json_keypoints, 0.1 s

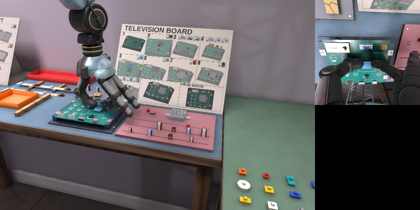R 644 -131 25, -1 -4 -100, -12 -99 4, 18, tips 0 -22 158, 30 118 163, 0 19 161, -30 118 163. Camera -27 -426 379, 89 14 -43, 16 -99 2
{"arm": {"points": [645.2, -125.8, 144.6, 646.7, -111.7, 23.9, 641.9, -149.7, 25.5], "thumb": [0.0, -22.4, 157.8], "index": [30.3, 117.6, 163.2], "middle": [0.0, 19.2, 160.8], "ring": [-30.3, 117.8, 163.1]}}

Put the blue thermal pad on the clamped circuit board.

{"arm": {"points": [644.9, -125.7, 144.7, 646.5, -110.7, 23.9, 641.5, -150.6, 25.6], "thumb": [0.0, -23.4, 157.8], "index": [30.3, 117.3, 164.1], "middle": [0.0, 20.2, 160.7], "ring": [-30.3, 117.5, 164.0]}}
